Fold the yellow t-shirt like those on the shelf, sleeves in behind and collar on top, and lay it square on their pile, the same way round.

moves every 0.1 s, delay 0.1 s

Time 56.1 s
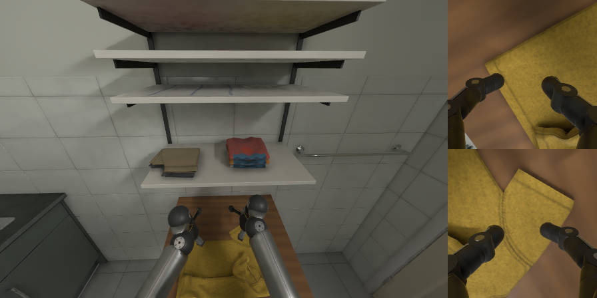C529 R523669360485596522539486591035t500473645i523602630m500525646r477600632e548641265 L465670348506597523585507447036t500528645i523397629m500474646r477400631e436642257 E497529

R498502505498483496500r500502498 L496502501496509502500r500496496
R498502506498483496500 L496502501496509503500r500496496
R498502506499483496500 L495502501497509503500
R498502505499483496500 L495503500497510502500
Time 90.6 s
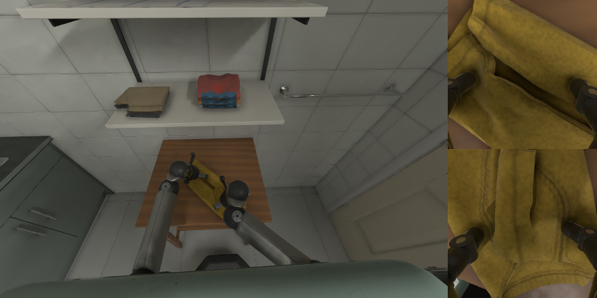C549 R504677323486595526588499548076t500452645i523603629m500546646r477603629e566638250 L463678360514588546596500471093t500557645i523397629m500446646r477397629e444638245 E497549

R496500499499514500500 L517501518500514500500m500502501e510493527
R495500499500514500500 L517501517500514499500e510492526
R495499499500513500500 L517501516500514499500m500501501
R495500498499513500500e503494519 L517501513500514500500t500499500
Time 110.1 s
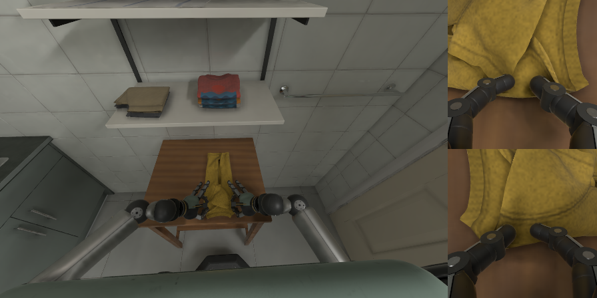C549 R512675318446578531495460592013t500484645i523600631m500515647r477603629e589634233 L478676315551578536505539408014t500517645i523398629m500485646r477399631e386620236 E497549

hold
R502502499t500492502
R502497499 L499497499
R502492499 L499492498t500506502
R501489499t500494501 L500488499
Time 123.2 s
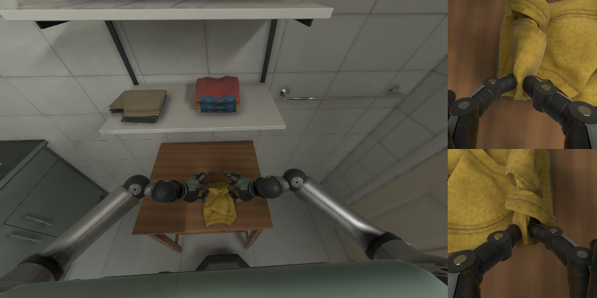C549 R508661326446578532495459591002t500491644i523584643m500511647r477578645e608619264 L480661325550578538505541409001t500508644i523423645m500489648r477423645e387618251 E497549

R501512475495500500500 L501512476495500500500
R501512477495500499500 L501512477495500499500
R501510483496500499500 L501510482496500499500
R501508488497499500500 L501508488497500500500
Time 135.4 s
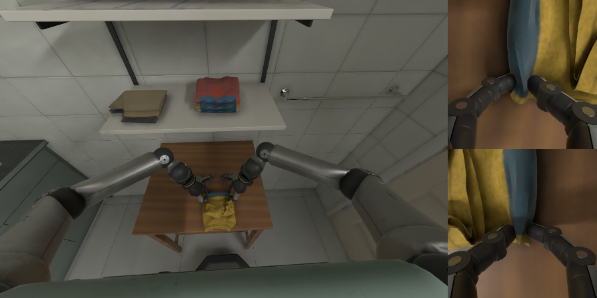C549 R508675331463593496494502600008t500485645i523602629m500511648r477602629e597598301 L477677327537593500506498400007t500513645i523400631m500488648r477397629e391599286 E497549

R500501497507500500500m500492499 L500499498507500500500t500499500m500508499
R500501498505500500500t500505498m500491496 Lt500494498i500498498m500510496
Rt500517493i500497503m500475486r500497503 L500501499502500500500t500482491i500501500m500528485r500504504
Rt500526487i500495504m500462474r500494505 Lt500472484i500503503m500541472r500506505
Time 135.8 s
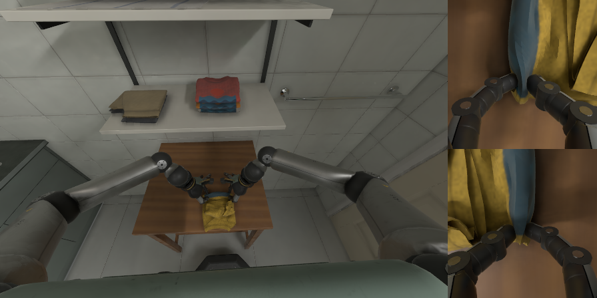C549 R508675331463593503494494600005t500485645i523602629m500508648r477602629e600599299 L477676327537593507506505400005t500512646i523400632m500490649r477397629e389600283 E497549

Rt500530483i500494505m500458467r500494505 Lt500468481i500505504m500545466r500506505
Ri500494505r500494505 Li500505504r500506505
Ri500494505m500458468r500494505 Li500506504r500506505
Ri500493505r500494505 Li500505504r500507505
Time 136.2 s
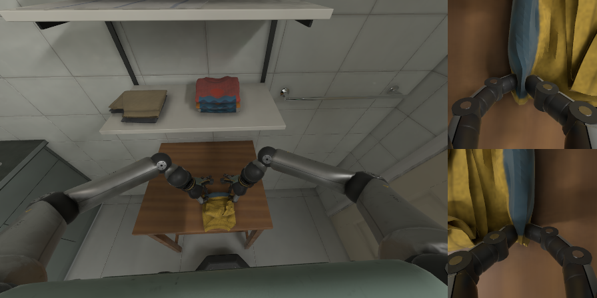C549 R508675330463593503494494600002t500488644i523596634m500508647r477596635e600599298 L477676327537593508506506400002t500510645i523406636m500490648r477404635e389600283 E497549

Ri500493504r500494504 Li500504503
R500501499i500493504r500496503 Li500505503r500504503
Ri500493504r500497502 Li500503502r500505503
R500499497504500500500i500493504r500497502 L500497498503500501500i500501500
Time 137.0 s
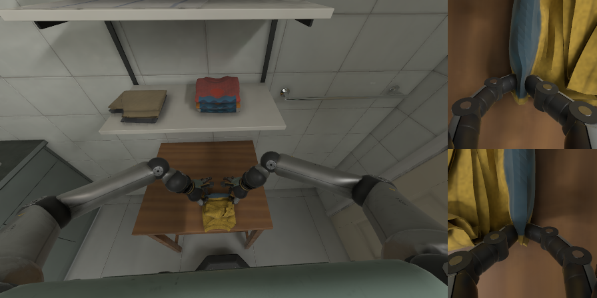C549 R508673328462592512494484599002t500488644i523580644m500508647r477588640e603599295 L477674325536592517506516401002t500510645i523414642m500490648r477414642e386600280 E497549

R500483491514500501500r500501499 L501483491513500501500i500503501r500503501
R500481491514500501500r500500499 L501481491515500501500i500503501r500504502
R501481491514500501500i500499500r500495503 L500481491515500501500i500504502r500505502
R500487493510499501500 L500487493510500500500i500504502
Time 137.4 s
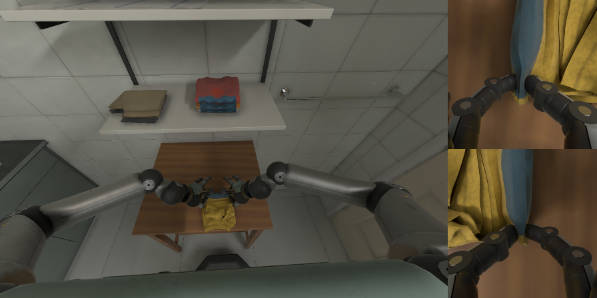C549 R508666325461587530495465594002t500488644i523578645m500508647r477588640e609599290 L477667322535587535505535407002t500510645i523419643m500490648r477419644e381600273 E497549

Rr500494503
R500499500
hold
Rr500497501 Li500501500
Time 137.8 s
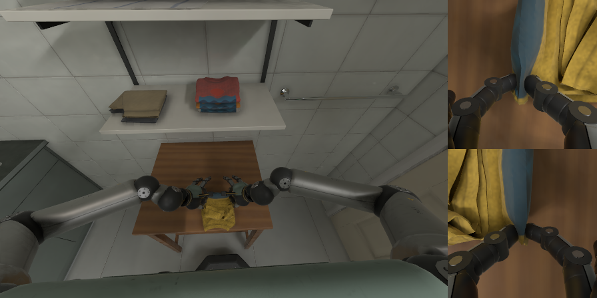C549 R508664324460585535494459591002t500488644i523577645m500508647r477581644e612599287 L477665321535585540505541409002t500510645i523422645m500490648r477423645e378600270 E497549

Rr500497501
hold
R500499498 L500499498
hold
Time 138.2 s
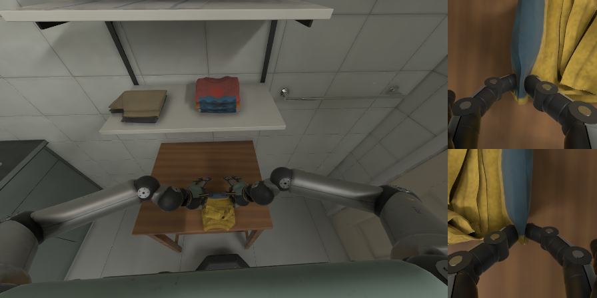C549 R508664324460585535494459591002t500488644i523577645m500508647r477578645e612599288 L477664321535585540505541409002t500510645i523423645m500490648r477423645e378600270 E497549

hold
Li500501501r500501501
Li500504501r500505501
Li500516505r500516505
Li500518506r500518506
Li500518505r500518505
Li500519503r500519503
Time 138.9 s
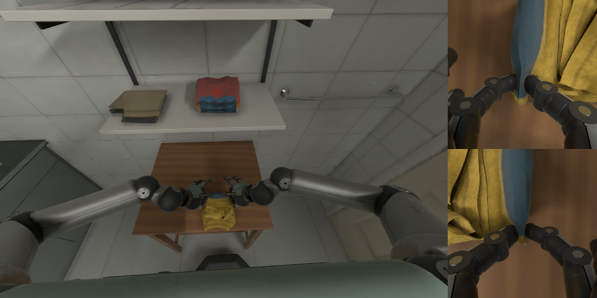C549 R508664324460585535494459591002t500488644i523577645m500508647r477578645e612599287 L477664321535585540505541409002t500510645i523434649m500490648r477434649e378599270 E497549

Li500519503r500519502
Li500519501r500519501
Li500519500r500519500
Li500518499r500518499
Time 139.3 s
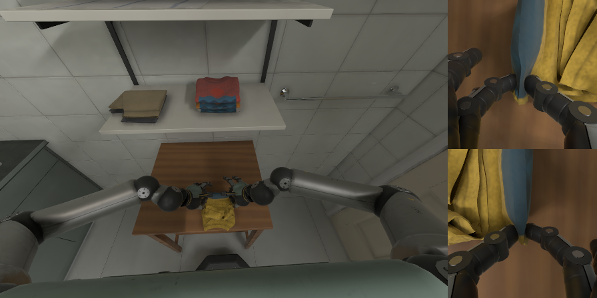C549 R508664324460585535494459591002t500488644i523577645m500508647r477578645e612599287 L477664321535585540505541409002t500510645i523456653m500490648r477456652e378599270 E497549

Li500515498r500515498
Li500511498r500511498
Li500508497r500508497
Li500506497r500507497
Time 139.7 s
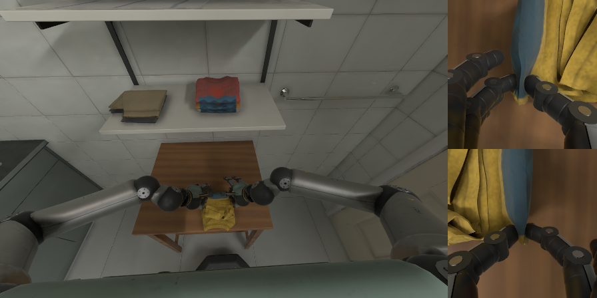C549 R508664324460585535494459591002t500488644i523577645m500508647r477578645e612599287 L477664321535585540505541409002t500510645i523475651m500490648r477475651e378599270 E497549

Li500505497r500506497
Li500505497
L500500500
hold
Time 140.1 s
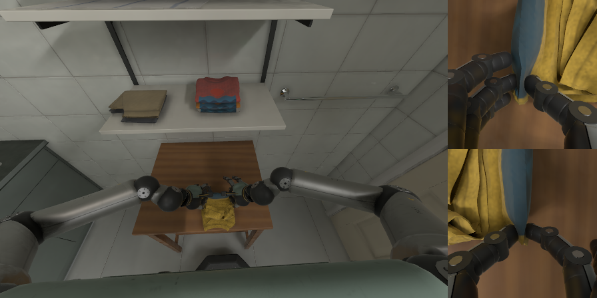C549 R508664324460585535494459591002t500488644i523577645m500508647r477578645e612599287 L477664321535585540505541409002t500510645i523482648m500490648r477482648e378599270 E497549

Lr500501499
L500499499
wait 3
Ri500496501r500495501
Ri500492502r500492503
Ri500482506r500482506
Ri500482505r500482505
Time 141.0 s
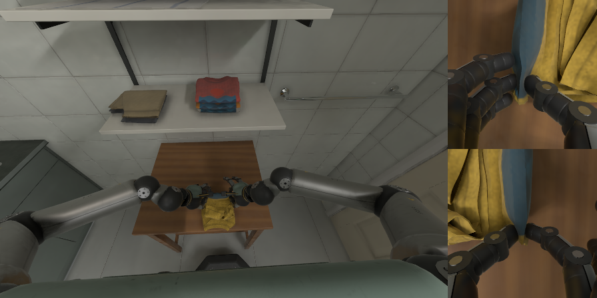C549 R508664324460585535494459591002t500488644i523574646m500508647r477574646e612599287 L477665321535585540505541409002t500510645i523484647m500490648r477484646e378600270 E497549

Ri500482504r500482504
Ri500481503r500481503
Ri500481502r500481502
Ri500481501r500481501
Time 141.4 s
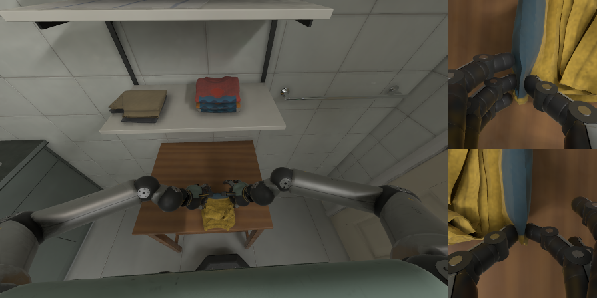C549 R508664324460585535494459591002t500488644i523553652m500508647r477553651e612599287 L477665321535585540505541409002t500510645i523484647m500490648r477484646e378600270 E497549

Ri500481500r500481500
Ri500483499r500483499
Ri500487498r500487498
Ri500491498r500491498
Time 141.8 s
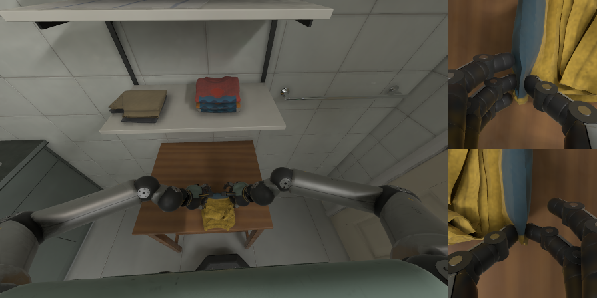C549 R508664324460585535494459591002t500488644i523531652m500508647r477531652e612599287 L477665321535585540505541409002t500510645i523484647m500490648r477484646e378600270 E497549

Ri500494497r500494497
Ri500495497r500494497
Ri500495497r500495497
R500500500i500496497r500496497
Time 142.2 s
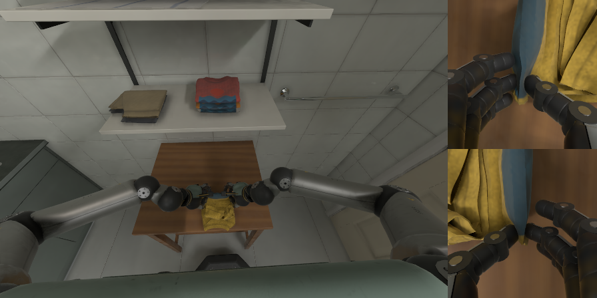C549 R508664324460585535494459591002t500488644i523521649m500508647r477521649e612599287 L477665321535585540505541409002t500510645i523484647m500490648r477484646e378600270 E497549

hold
hold
hold
L500499500
R500499501 L500499501 B498500500
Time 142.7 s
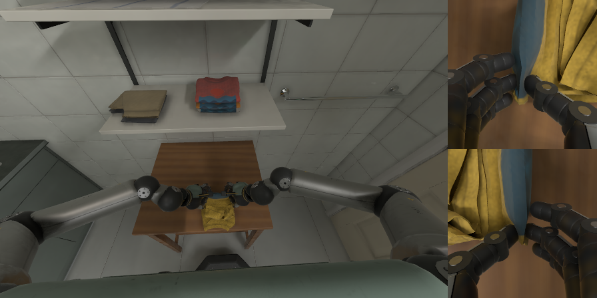C549 R508664324460585535494459591002t500488644i523516646m500508647r477517646e612599287 L477665321535585540505541409002t500510645i523484647m500490648r477484646e378600270 E497549

R500499503 L499499503 B496500500
R500499505 L499499505 B494499500
R499499506 L499499506e502497507 B493499500
R499499508 L499499508 B491499500
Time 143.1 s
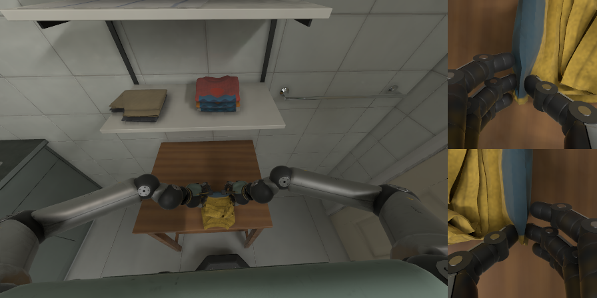C549 R508664326460585535494459591002t500488644i523516646m500508647r477517646e612599288 L477665323535585540505541409002t500510645i523484647m500490648r477484646e378599271 E497549

R499499510 L498499510 B489499500
R498499512e495496507 L498499512 B488499500
R498499512 L498499512 B487499500
R498499514 L498499513 B486499500
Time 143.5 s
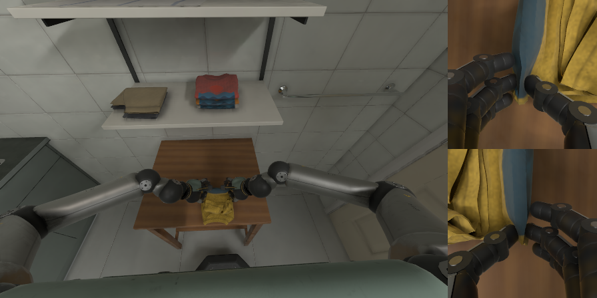C549 R507664331460585535494459591002t500488644i523516646m500508647r477517646e610598291 L476664328535585540505541409002t500510645i523484646m500490648r477484646e379598273 E497549

R498499514 L498499514 B485499500
R498499515 L499498515 B484499500
R498499515 L498499515 B484499500
R498499515 L497499515 B484498500
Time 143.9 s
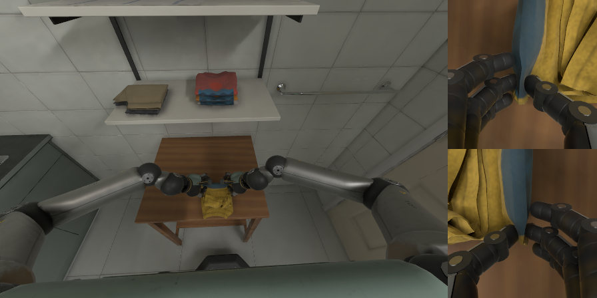C549 R506664338460585535494459591002t500488644i523516646m500508647r477517646e608598293 L476664334535585540505541409002t500510645i523484646m500490648r477484646e380598276 E497549

R498500515 L498499515 B484498499
R498500515 L498499515 B484499499
R498499514 L499499515 B485499500
R498498513 L498499514 B486499500
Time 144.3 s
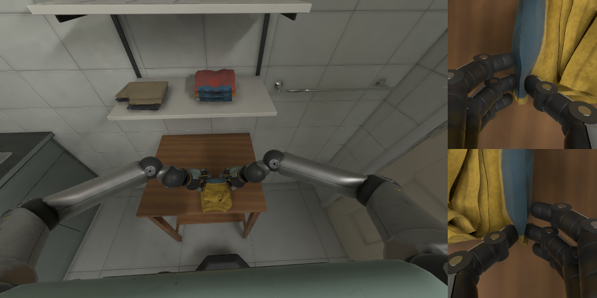C549 R505664344460585535494459591002t500488644i523516646m500508647r477517646e605598296 L474664341535585540505541409002t500510645i523484646m500490648r477484646e381597278 E497549

R498499513 L498499513 B486499500
R498500512 L498499512 B487499500
R499499510 L498499510 B489499500
R500499508 L499499508 B491499500
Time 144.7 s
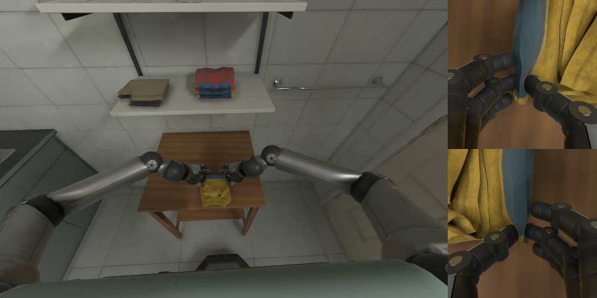C549 R504664350460585535494459591002t500488644i523516646m500508647r477517646e603597298 L474664347535585540505541409002t500510645i523484646m500490648r477484646e383597280 E497549

R499499508e496496506 L499499507 B492499500
R499499506 L499499505 B494499500
R500499503 L499499504 B495500500
R500499501
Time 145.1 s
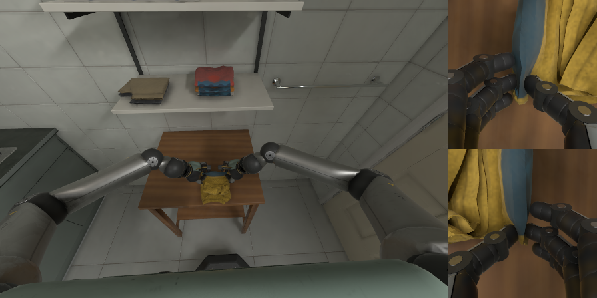C549 R504664353460585535494459591002t500488644i523516646m500508647r477517646e602596299 L473664350535585540505541409002t500510645i523484646m500490648r477484646e384597281 E497549

hold
hold
hold
hold
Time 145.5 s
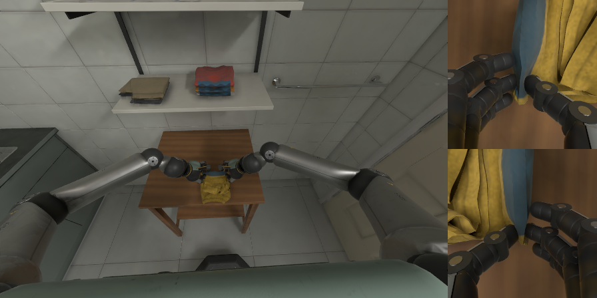C549 R504664354460585535494459591002t500488644i523516646m500508647r477517646e602596299 L473664351535585540505541409002t500510645i523484646m500490648r477484646e385597281 E497549

hold
R500491496503500500500 L500491495503500500500
R501483493505500500500 L500483493505500500500
R501479491506500500500 L501479491506500501500
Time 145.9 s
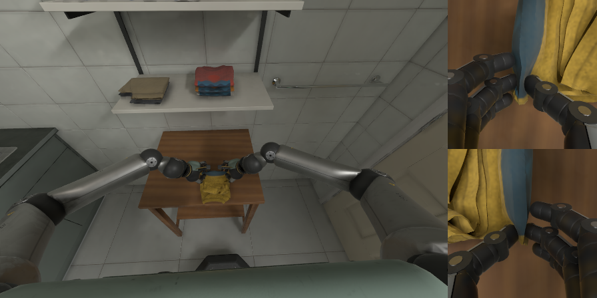C549 R504661353460584538494457590002t500488644i523516646m500508647r477517646e602596298 L473662349535584542505543410002t500510645i523484646m500490648r477484646e384597280 E497549

R501479491506500500500 L501478491506500501500t500471482
R501480492506500500500 L501479492506500501500
R501479492506500501500 L501479493506500500500
R501478494506500501500 L501479494507500500500
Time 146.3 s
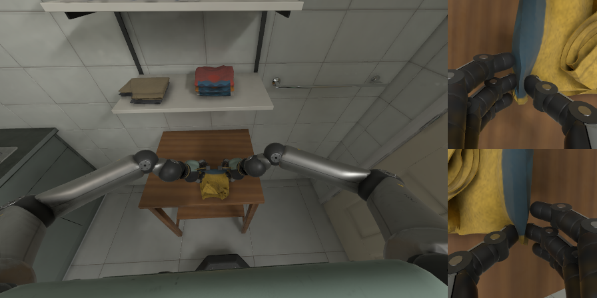C549 R504652350460580545494449586002t500488644i523516646m500508647r477517646e605594297 L474653347534580549505551414002t500509645i523484646m500490648r477484646e381595278 E497549

R502477496507500500500 L501477495507500501500
R502476497508500500500 L502477496507500501500
R502477497508500501500e507492499 L502477498508500500500
R502477497508500501500 L503477497508500500500e496494499
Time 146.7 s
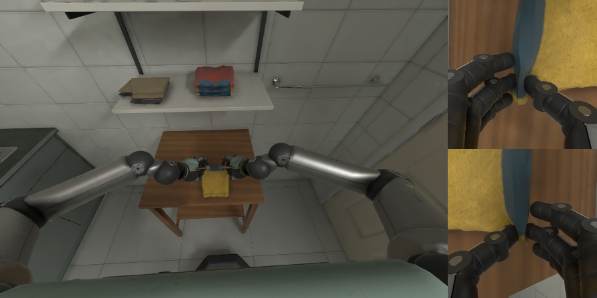C549 R505643348460575553495440580002t500489644i523516646m500508647r477517646e609592296 L474644345534575557505560420002t500509645i523484646m500490648r477484646e378593277 E497549

R502476498508500501500 L502476497508500501500
R503475499508500500500 L502474499508500501500
R502474501508500500500 L502474500508500500500
R502473502508500501500 L502473501508500500500
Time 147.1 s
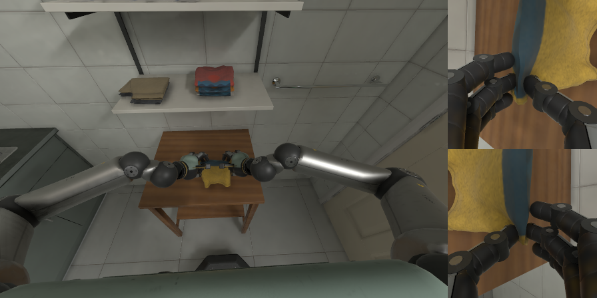C549 R506632348459568561495431573002t500489644i523516646m500508648r477517646e612589295 L475633345533568566504569427002t500509644i523484646m500490648r477484646e377591276 E497549

R502473502508500501500 L502473502508500501500
R502472501508500500500 L502473502508500501500
R502474502508500500500 L502475501508500500500
R501484501 L501484500
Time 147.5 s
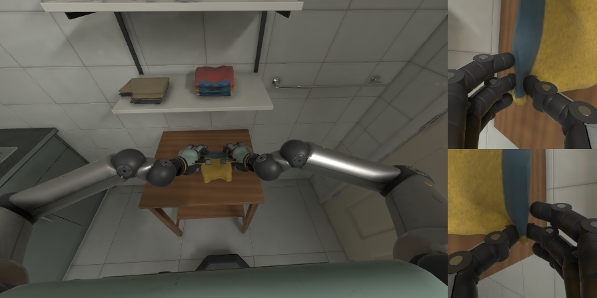C549 R507621350459560569496423564002t500489643i523516646m500508648r477517646e613587295 L476622347533560573504577436002t500509644i523484646m500489648r477484646e376589277 E497549

L500493499
hold
hold
hold
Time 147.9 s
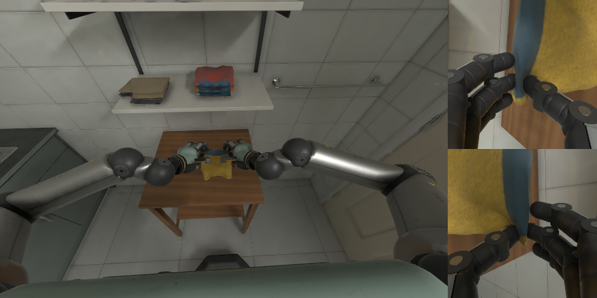C549 R507618350459558570496422562001t500489643i523516646m500508648r477517646e614586295 L476619347533558575504578438002t500509644i523484646m500489649r477484646e376588277 E497549

hold
hold
hold
hold
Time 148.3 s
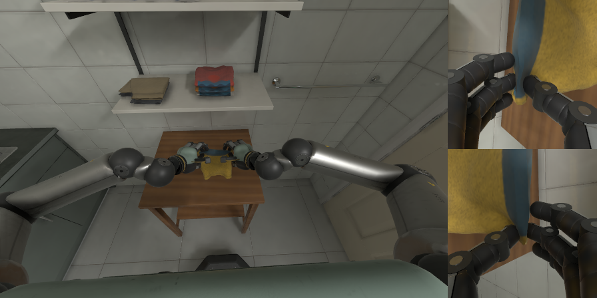C549 R507618350459558570496422562001t500489643i523516646m500508648r477517646e614586295 L476619347533558575504578438002t500509644i523484646m500489649r477484646e376588277 E497549

hold
hold
hold
hold
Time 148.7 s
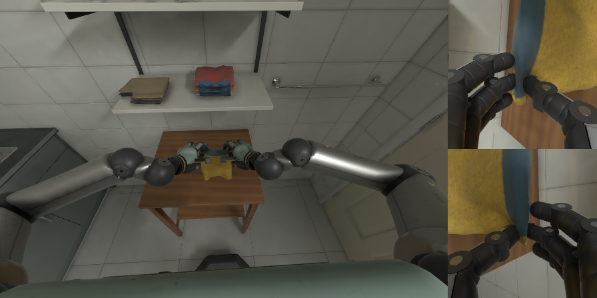C549 R507618350459558570496422562001t500489643i523516646m500508648r477517646e614586295 L476619347533558575504578438002t500509644i523484646m500489649r477484646e376588277 E497549

hold
hold
hold
hold
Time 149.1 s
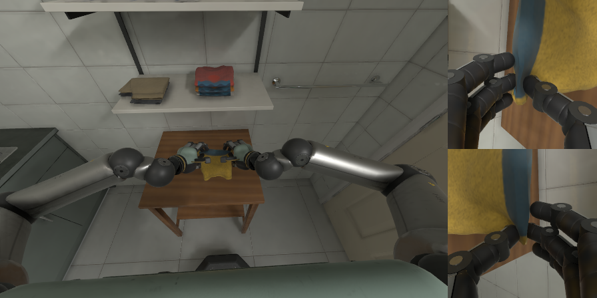C549 R507618350459558570496422562001t500489643i523516646m500508648r477517646e614586295 L476619347533558575504578438002t500509644i523484646m500489649r477484646e376588277 E497549

R501484501504500500500 L501485502504500501500e501494506
R502470504508500501500 L502471504507500501500e502490511
R503464506509500501500 L503464505509500500500e503488511
R502465505508500500500 L503465505509500500500e504489511
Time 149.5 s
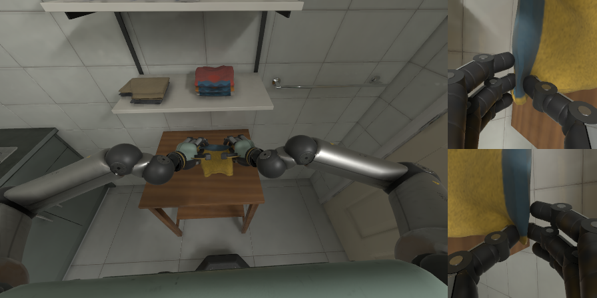C549 R508611352458553574497418557001t500489643i523516646m500508648r477517646e615584296 L476611349532553578503582443001t500509644i523484646m500489649r477484646e376586279 E497549

R502465506508500500500e500485507 L502465505508500501500e505491512
R502465506509500501500e503486503 L502465505508500501500e506490513
R502465505509500501500e503488502 L503465505509500500500e505489511
R502464505509500500500e501489504 L503464505509500500500e505489511
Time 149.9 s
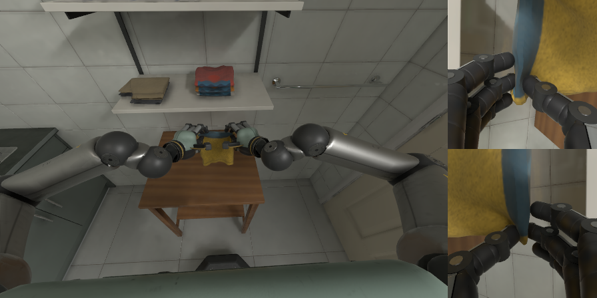C549 R508596355458543580497411546001t500490643i523516646m500509648r477517646e615578298 L477596352532543584502589454001t500508644i523484646m500489649r477484646e378581285 E497549

R501462504510500500500e500489503 L501462504510500501500e504489509
R500461503511500501500 L500461502511500501500e502490505
R499459503512500501500 L500459502512499501500e500491505
R499459502512500501500 L500459502512500501500e499492502
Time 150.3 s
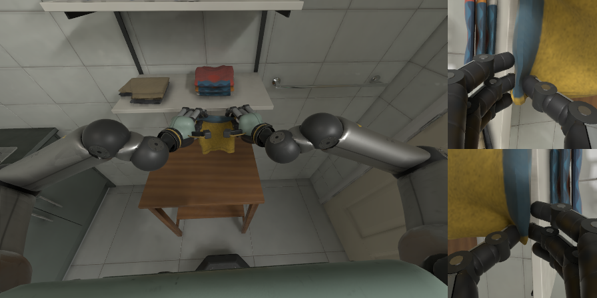C549 R509579357458530586498405532001t500490643i523516646m500509648r477517646e616573299 L478580354532530590502595468001t500508644i523484646m500489649r477484646e379576288 E497549

R500459502512500501500 L500459502512500500500e497494499
R500460502512500501500 L499460502512500500500e496496497
R500460502511500500500 L500459502512500501500e496496497
R500459502511500500500 L500458501512500501500e496498496
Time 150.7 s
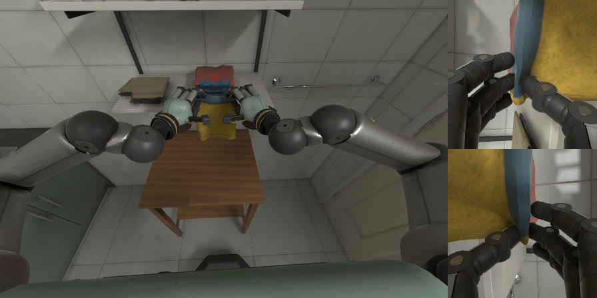C549 R509562359457514589499401515001t500490643i523517646m500509648r477517646e616570300 L477563356532514594501599485001t500508644i523484646m500489649r477484646e378573289 E497549

R499462502511500501500 L500461501512500500500e495500492
R499466501511500501500 L500465500511500500500e494502492
R499467501511500501500 L500466500511500501500
R500466501511500501500 L500465500511500501500
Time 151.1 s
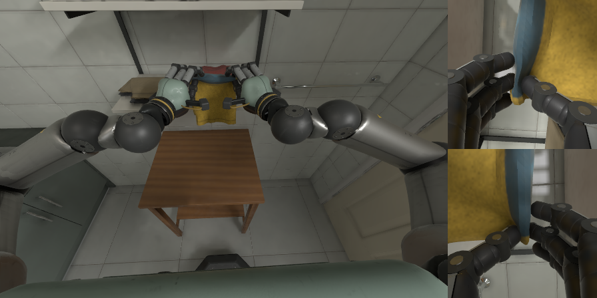C549 R508546361457499590500400499001t500491643i523517646m500509648r477517646e617569299 L478547358531499595500600501001t500508643i523484646m500489649r477484646e376573287 E497549

R500467501511500501500 L499465501511500500500
R500468501511500500500 L499466501511500500500
R499474501509499500500 L499473501510500501500
R499481501507499501500 L499481501508500501500
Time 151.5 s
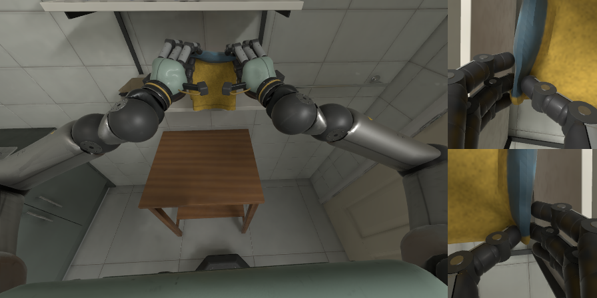C549 R508533362458485589501401484001t500491642i523517646m500509648r477517646e617571299 L478534359531485594499599516001t500507643i523484646m500489649r477484646e376573287 E497549

R500485501506500501500 L499485501506500500500e502499502
R500487501505500500500 L500486500505500500500
R500491500 L499490499504500500500
R501496499502500500500 L500497499
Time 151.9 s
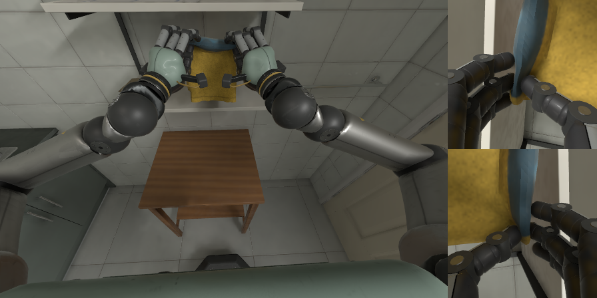C549 R508528363458478588501403476001t500491642i523517646m500509648r477517646e616572300 L478528360531478592498597524001t500507643i523484646m500489649r477484646e378573288 E497549

hold
R500499498
hold
hold
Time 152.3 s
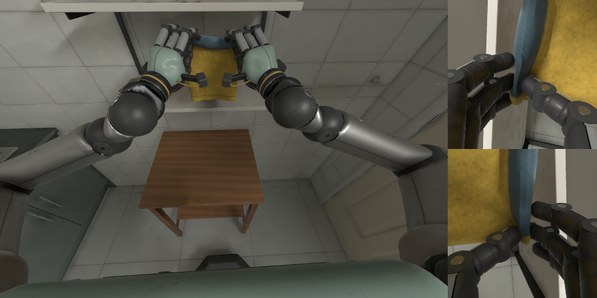C549 R508527363458477588501403475001t500491642i523517646m500509648r477517646e616572300 L477528360532477592498597525001t500507643i523484646m500489649r477484646e378574288 E497549

hold
hold
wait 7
R501500512 L501501511
R501500524501500500500 L501502524501500500500
